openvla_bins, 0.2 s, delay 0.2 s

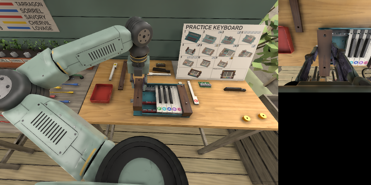R -2 -37 535, 0 62 79, 100 3 -2, 39. Base. Camera 496, 0 -62 -78

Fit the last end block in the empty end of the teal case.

128 130 131 128 128 128 64 128 128 128
